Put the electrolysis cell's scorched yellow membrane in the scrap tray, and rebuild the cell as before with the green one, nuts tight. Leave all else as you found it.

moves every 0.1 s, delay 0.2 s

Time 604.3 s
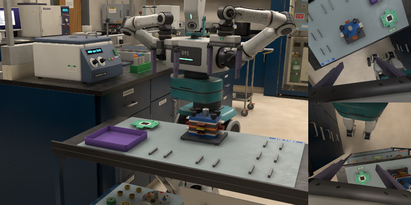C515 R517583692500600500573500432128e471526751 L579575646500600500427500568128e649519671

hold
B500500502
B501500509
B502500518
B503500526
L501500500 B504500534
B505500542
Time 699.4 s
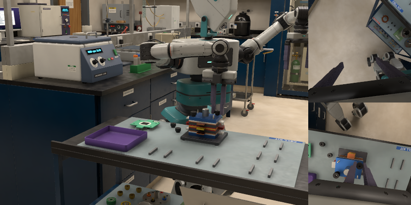C515 R569608612500600500595500469024e500549640 L683575707500600500408500461128e688519781

R500500500500445499510
R500500500500465499500e498499501
hold
hold
R500500500500504500500
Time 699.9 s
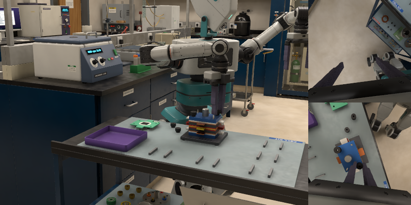C515 R569608612500600500580500560024e500551640 L683575707500600500408500461128e688519781

R500500500500525500500
R500500500500547500500
R500500500500557500500
R500500500500559500500
R500500500500560500500e500494501
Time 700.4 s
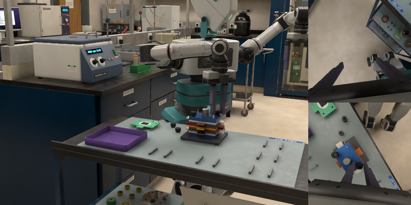C515 R569608612500600500592500539034e499550640 L683575707500600500408500461128e688519781

R500500500500560500500
R500499500500559500500
R500500500501559500500
R500500500500559499500
R500500500500559500500e498494502
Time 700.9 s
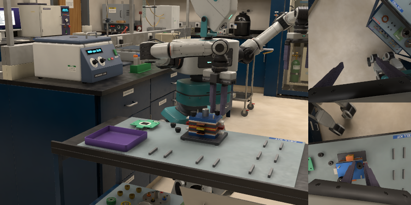C515 R569608612500600500568500427034e500548640 L683575707500600500408500461128e688519781

R500500500500559500500
R501500500500559500500
R500500500500560500500
R500500500500560500500e499493502
R500500500500559500500
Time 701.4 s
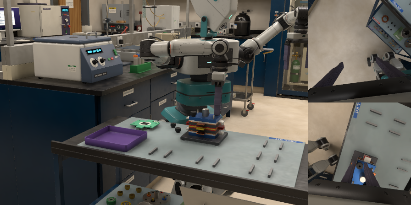C515 R569608612500600500464500407034e500546641 L683575707500600500408500461128e688519781

R500500500500559500500
R500500500500559500500
R500500500500559500500
R500500500500559500500e500492503
R500500500500559500500
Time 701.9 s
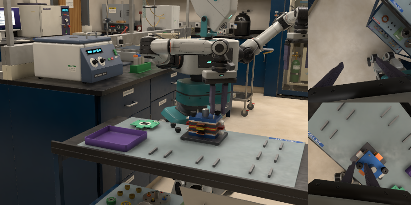C515 R569608612500600500400500493034e500543641 L683575707500600500408500461128e688519781

R500499500500559500500
R500499500500560500500
R500500500500560500500
R500501500500555500480
R500500500500534500500e501494502
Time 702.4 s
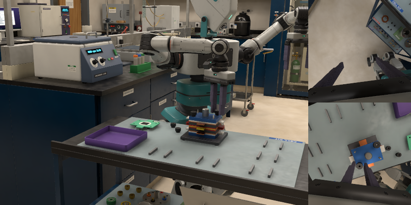C515 R569608612500600500450500587034e500540643 L683575707500600500408500461128e688519781

R500500500500512500500
hold
R500500500
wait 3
R500500500500475500500
R500500500500450500500
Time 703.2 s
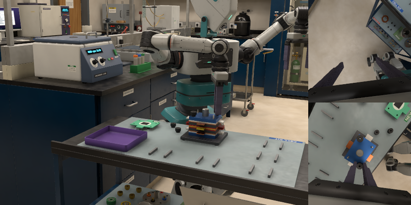C515 R569608612500600500501500600024e500538643 L683575707500600500408500461128e688519781

R500500500500442500500
R500500500500441500500
R500499500500441500500e499504499
R500499500500441500500
R500499500500440500500
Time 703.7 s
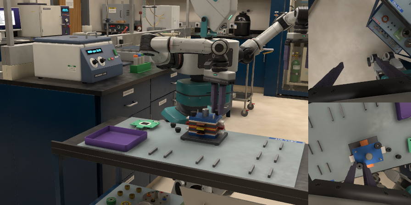C515 R569608612500600500428500569024e500541642 L683575707500600500408500461128e688519781

R500499500500440500500
R500499500500441500500
R500499500500441500500e498502500
R500498500500441500500
R500498500500441500500
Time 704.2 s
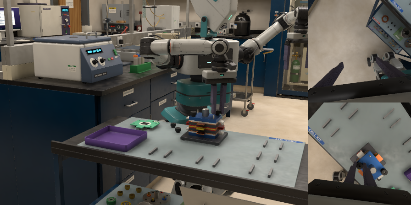C515 R569608612500600500406500465024e500545641 L683575707500600500408500461128e688519781

R500498500500440500500
R500498500500440500500
R500498500500441499500
R500498500500441499500e499501500
R500497500500441500500
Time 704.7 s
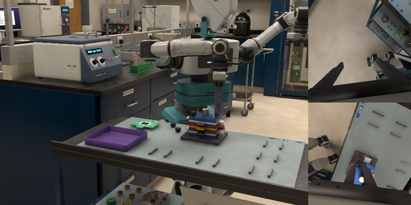C515 R569608612500600501491501400024e500547640 L683575707500600500408500461128e688519781

R500497500499441500500
R500497500499440499500
R500497500500440500500
R500498500500441500500
R500501500500441500500e500501500
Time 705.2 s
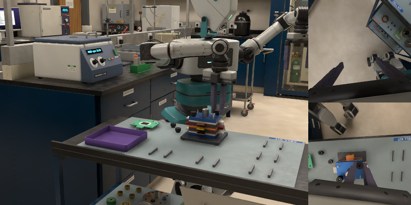C515 R569607612500600500586500448024e499549640 L683575707500600500408500461128e688519781

R499501500500441500500
R500500501499445500500
R500500501500465500500
hold
R500500500500498500500
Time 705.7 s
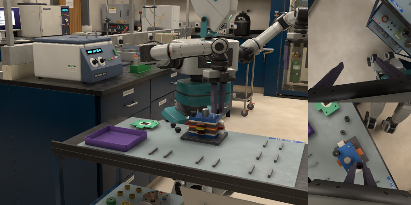C515 R569607612501600500585499552024e500551640 L683575707500600500408500461128e688519781

hold
R500498500500501500500
R500490500500504500500
R500482500500507500500
R497480502500514500500
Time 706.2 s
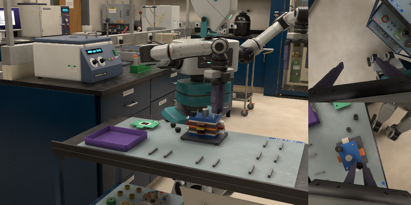C515 R569606612500600500579499561024e500551640 L683575707500600500408500461128e688519781

R491483504500523500500
R477489510500533500500
R464496516501542500500e464497512
R455501520501549500500e456499517
R452504521501553500500e454503521
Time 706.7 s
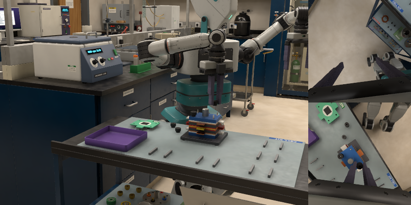C515 R564598615500600500596500530024e495547642 L683575707500600500408500461128e688519781

R452507522501554501500
R453511522501554501500
R455517521501554500500
R457522519501554500500
R461530517501554500500
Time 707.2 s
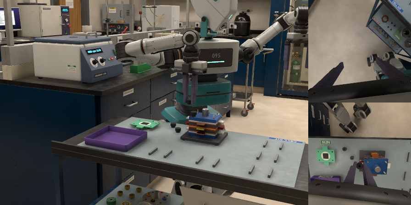C515 R539601626500600499578499437024e471550654 L683575707500600500408500461128e688519781

R467537515501553500500
R476542511501552500500
R485543507501549501500
R492536503500537501500
R497526501499523500500
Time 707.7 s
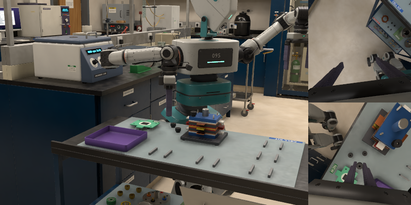C515 R519618635501600500488500401024e453561670 L683575707500600500408500461128e688519781

R499518500500511500500
R500513500500503500500
R501507500
hold
hold
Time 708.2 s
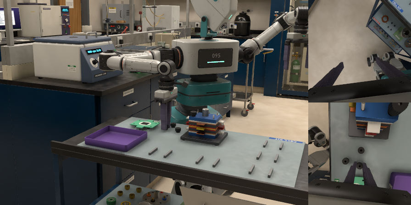C515 R517632636500600500451500413024e452563672 L683575707500600500408500461128e688519781

R500502500500500499510
hold
hold
hold
hold
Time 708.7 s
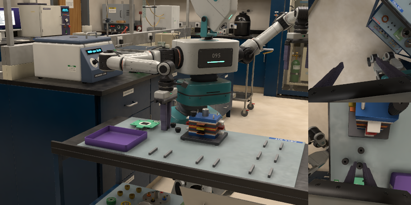C515 R517632636500600500450500413024e452563673 L683575707500600500408500461128e688519781

hold
R500498500
R500491500
R501482500500503500503
R501473499500518500500
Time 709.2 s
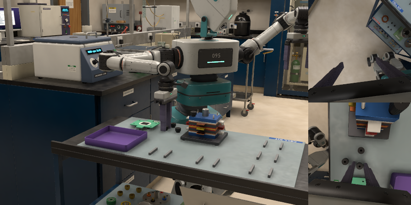C515 R517632636500600500451500413034e452563673 L683575707500600500408500461128e688519781

R502468498501536500500
R504465496501547500500e507490492
R507464493501552501500e509486488
R511466489500554501500
R515468486500554500500
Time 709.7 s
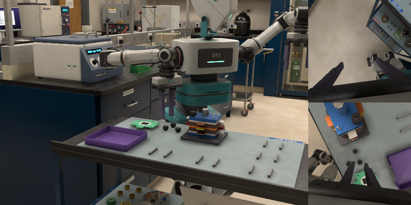C515 R519616635501600500412501453037e453561671 L683575707500600500408500461128e688519781

R519473482500554500500
R522478479501554500500
R524483476500554500500e525482479
R526488474500554500500e527482480
R527492473500554500500e528485481
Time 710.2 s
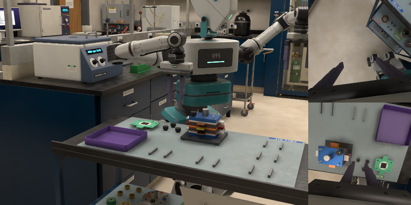C515 R528601625500600501414500551037e463553660 L683575707500600500408500461128e688519781

R527497473500553500500
R524502476499549500500
R519507481499542500500
R511509489499527500500
R504508496500513500500
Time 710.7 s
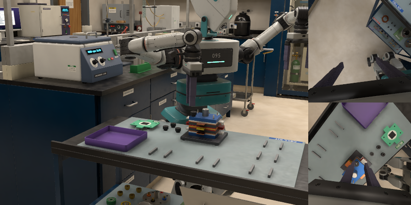C515 R542599611500600501493499600037e478545650 L683575707500600500408500461128e688519781

R500504500
hold
hold
R500500500
hold
